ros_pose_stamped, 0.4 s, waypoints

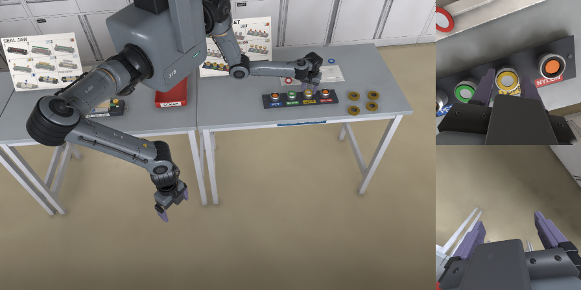R 322 -382 234, 0 0 -100, 0 -100 0, 94. L 340 607 58, -4 18 -98, 98 20 0, 50. Base. Camera 851 -708 1265, -43 47 -77, 79 61 -6
right_pose: {position: {x: 0.3223, y: -0.3817, z: 0.2340}, orientation: {x: -1.000, y: 0.000, z: 0.000, w: 0.000}}
right_gripper: {position: 0.0940}
left_pose: {position: {x: 0.3403, y: 0.6066, z: 0.0577}, orientation: {x: -0.630, y: -0.772, z: -0.056, w: 0.070}}
left_gripper: {position: 0.0499}
base: {forward: 0.0000, left: 0.0000, turn_left: 0.000}

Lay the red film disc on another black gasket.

left_pose: {position: {x: 0.3106, y: 0.6167, z: 0.0738}, orientation: {x: -0.526, y: -0.845, z: -0.069, w: 0.062}}
base: {forward: 0.0001, left: 0.0001, turn_left: 0.000}
